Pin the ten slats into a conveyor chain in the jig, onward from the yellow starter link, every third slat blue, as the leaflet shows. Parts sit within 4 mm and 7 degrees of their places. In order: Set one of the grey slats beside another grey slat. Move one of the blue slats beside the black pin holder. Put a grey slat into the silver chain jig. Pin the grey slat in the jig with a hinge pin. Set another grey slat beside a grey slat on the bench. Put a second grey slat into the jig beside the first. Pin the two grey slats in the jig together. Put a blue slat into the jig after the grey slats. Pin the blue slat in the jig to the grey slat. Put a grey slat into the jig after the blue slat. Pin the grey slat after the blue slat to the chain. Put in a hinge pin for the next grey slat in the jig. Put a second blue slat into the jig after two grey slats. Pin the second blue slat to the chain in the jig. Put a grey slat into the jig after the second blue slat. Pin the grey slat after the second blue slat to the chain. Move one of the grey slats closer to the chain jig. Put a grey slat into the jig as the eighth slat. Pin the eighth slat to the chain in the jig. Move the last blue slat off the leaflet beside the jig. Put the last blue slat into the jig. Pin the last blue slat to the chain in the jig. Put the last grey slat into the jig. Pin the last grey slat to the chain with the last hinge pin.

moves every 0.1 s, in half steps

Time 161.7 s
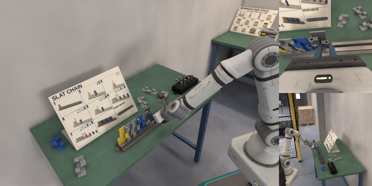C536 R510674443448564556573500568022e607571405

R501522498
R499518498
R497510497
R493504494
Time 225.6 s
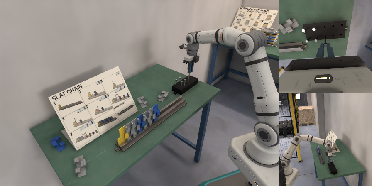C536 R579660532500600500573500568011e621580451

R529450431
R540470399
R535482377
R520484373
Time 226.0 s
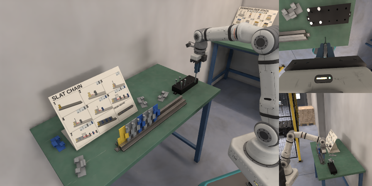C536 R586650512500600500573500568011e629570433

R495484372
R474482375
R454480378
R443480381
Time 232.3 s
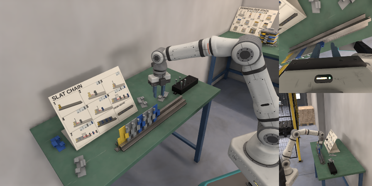C536 R523657468497600491594506533036e603577427

R544528620482566499500
R544530620482566499500
R544532620484562500500
R543534617484560500500
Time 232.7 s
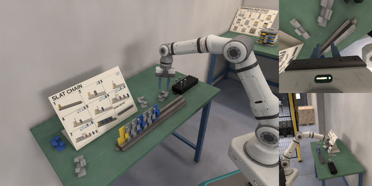C536 R532663493490597480599507485036e603583443

R539540608485552500500
R532544589487542501500
R519546553488528497500
R507544521489516495500
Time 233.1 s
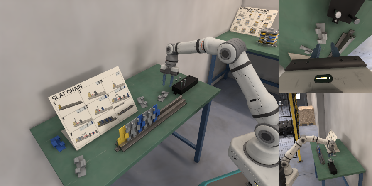C536 R539672512484595473589502454036e603591457

R501532502
R500520500
R499508498
R499504498500500500500
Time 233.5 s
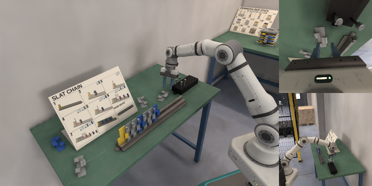C536 R539677512484595471588500452036e602593459

hold
hold
hold
R495514497
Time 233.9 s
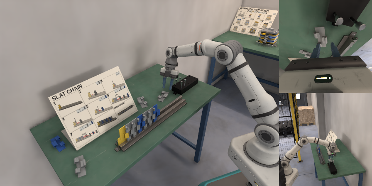C536 R539677512484595472588500452036e602593459

R492530492
R489540489
R491540489
R492536490
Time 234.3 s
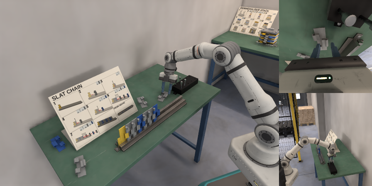C536 R537686510485595471588500452036e600595459

R494530490
R496522493
R497516495
hold
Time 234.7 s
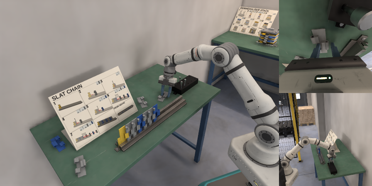C536 R536690508484595471588500452036e599596460

hold
R502498501499500502464
R500500500
R500500500
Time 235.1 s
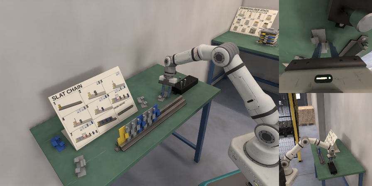C536 R536690508484594471588501452024e599596460

hold
hold
hold
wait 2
R500480500
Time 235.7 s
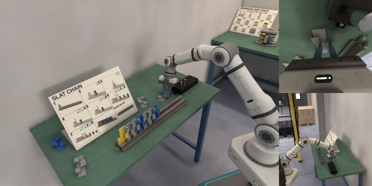C536 R536690508484594471588500452022e599596460

R500456500502500499500
R501432498512494501500
R502418494524484502500
R505410483540476505500
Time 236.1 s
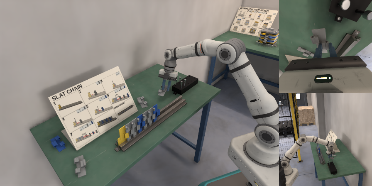C536 R536675508484597482591507459022e602589454

R504410468552470506500
R505428450559466505500
R507450436559466505500
R507470427556466507500
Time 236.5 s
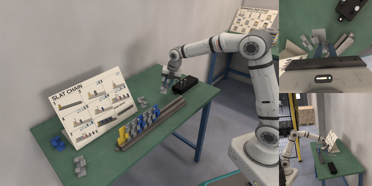C536 R537663498480597515596522485022e613574431

R508480425556466507500
R507488429554468506500
R503490435550472505500
R501492442540476505500
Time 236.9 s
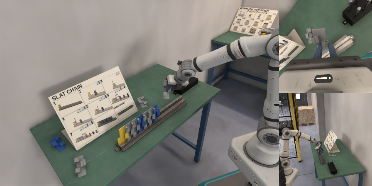C536 R539660483469583545595526517022e627566414

R501496451534478503500
R503498457531480502500
R503498459530482504500
R503496457530482504500
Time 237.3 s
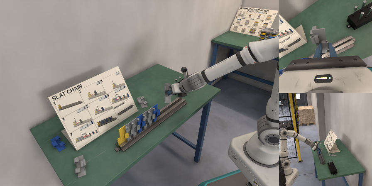C536 R540659472457568560589522539022e633565408

R502498453532482503500
R503504443538478504500
R498510437544474506500
R488524451542474507500
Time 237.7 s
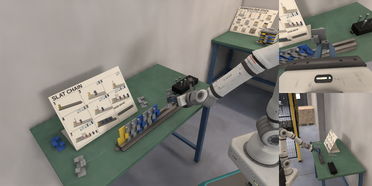C536 R540660460445548568581510558022e635565405

R478540475536478506500
R472542497528482503500
R475530510520486503500
R482518512
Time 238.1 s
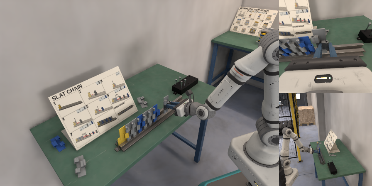C536 R535668460435534569573501568022e619568409

R489512509504498501500
hold
R499502502
hold
hold
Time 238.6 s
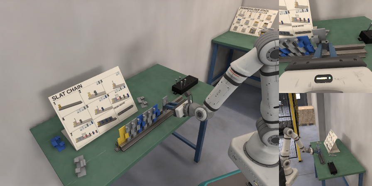C536 R534669461435533569573500569022e616569410

hold
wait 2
R491500504
R483502508501498498500
R480504511
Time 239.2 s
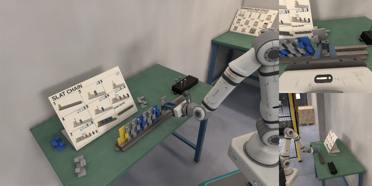C536 R531670462435533568572499569022e614569410

R485504510
R490508506
R498514501
R498518499
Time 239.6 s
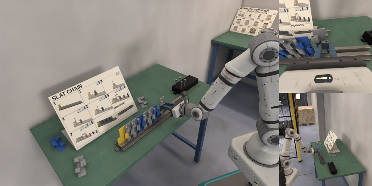C536 R530672463435533568572500569022e611570411

R498522499
R498522499
R500518500
R497512497
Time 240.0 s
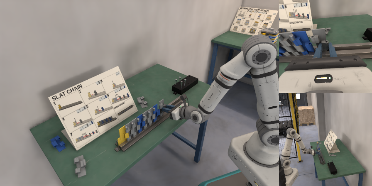C536 R530676462435533568572499569022e607572413

R493504494
R490500491
R489500489
R489500489
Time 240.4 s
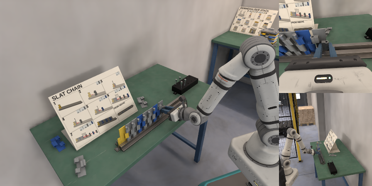C536 R528676460435533568572500569022e605573412

R492500492
R495500497
R497500497
hold
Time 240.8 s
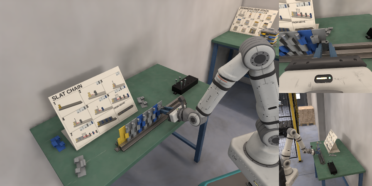C536 R527676459435533568572500569022e604573411

hold
hold
R500500500500500500510
R500500500500500500508
hold
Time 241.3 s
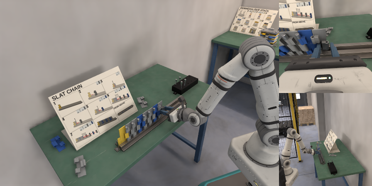C536 R527676459435533568572500569030e604573411

hold
hold
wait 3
R514492487
R526486472
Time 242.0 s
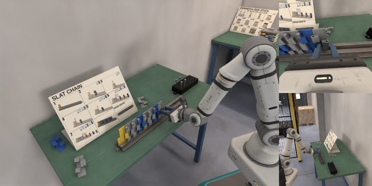C536 R528675458435533568572500569030e605573411

R540476461497500497500
R543466464490500491500
R539444486482502483500
R528426512475502477500
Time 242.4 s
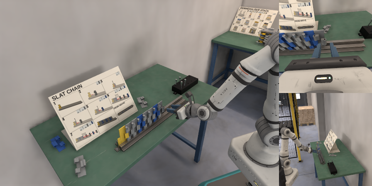C536 R537666453439545565573499568030e623566406

R518428526475500477500
R512442526477500479500
R509460527480500482500
R511472530483500485500
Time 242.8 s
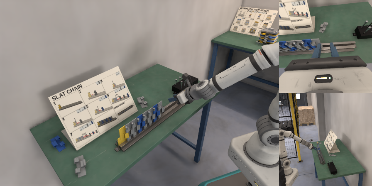C536 R539655458447563556573500569030e642564403

R512480532485500486500
R512484532485500486500
R511488534485500486500
R514490539486500484500
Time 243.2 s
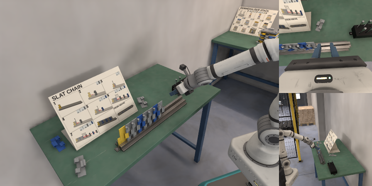C536 R542652466454574549573500569030e643564403

R518492548480500480500
R523492560473502476500
R532494581465502468500
R537498599459500460500
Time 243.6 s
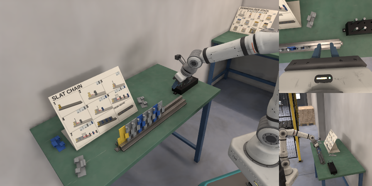C536 R546650478468588535574500568030e636565408

R541502610455498459500
R543504615459500462500
R544504620465500468500
R542504621474500474500
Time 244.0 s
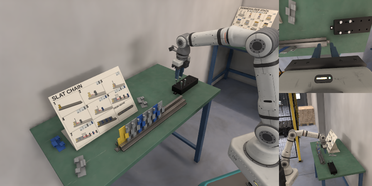C536 R556650505495600504573501569030e619572431

R539506623486500484500
R536510621
R529522607
R523538585
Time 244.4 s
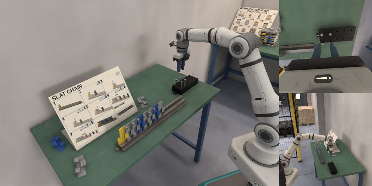C536 R563654529500600499573500568030e613582451

R514544549
R505542520
R501530504
R500520500
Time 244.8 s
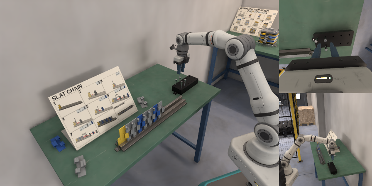C536 R564661534500600500573500568030e612586456

R500510500
hold
hold
R500500500
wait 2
R500518500
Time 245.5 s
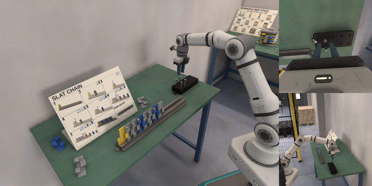C536 R564662534500600500573500568030e612586456

R502534499500502500500
R502540499
R500532500
R500526500
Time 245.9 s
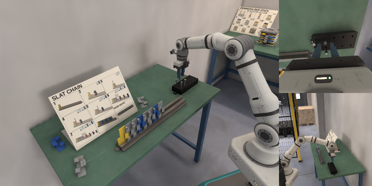C536 R564670534500600500574500568030e611587457

R500518500
R500508500
R500502500
R500500500498500501470
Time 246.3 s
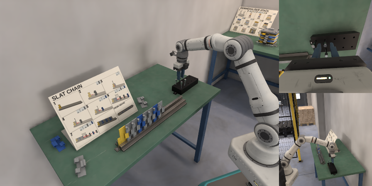C536 R564672534500600500574500568030e611588458

hold
R500500500500500500500
hold
hold
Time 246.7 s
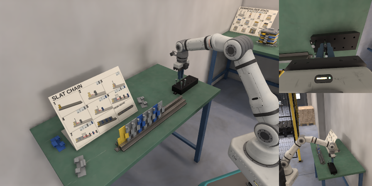C536 R564672534500600500573500568011e611588458

hold
hold
hold
R500480500
R500458500
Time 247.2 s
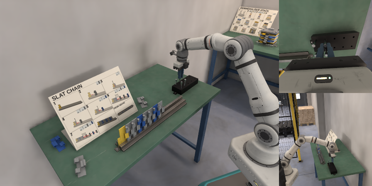C536 R564669534500600500573500568011e611588458

R500440500
R501434498
R499422496
R496408491
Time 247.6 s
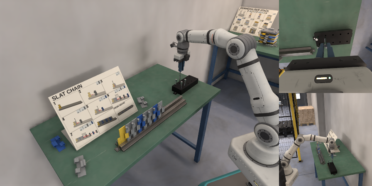C536 R564657533500600500573500568011e612585455

R489390480
R482380468
R474382450
R467394431
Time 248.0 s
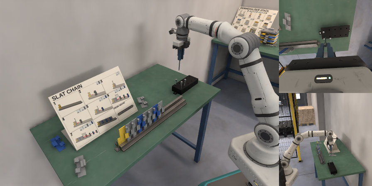C536 R559630525500600500573500568011e613582450

R456420409
R446446394
R442468385
R441480380
